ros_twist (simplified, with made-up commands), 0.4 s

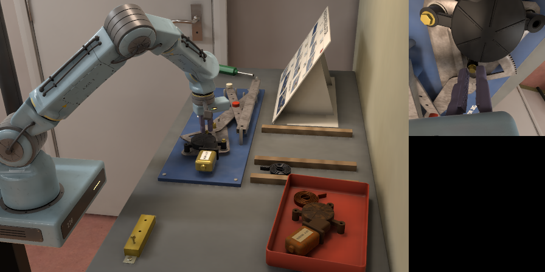R 472 326 56, 0 0 -100, -85 -53 0, 12. Base. Camera 768 -1007 727, -19 87 -46, 98 20 -4

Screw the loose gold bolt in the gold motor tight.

twist: {linear: {x: 0.003, y: -0.007, z: 0.000}, angular: {x: -0.01, y: 0.00, z: 1.30}}
gripper: {position: 0.012}
cmd_vel: {linear: {x: 0.000, y: 0.000}, angular: {z: 0.000}}
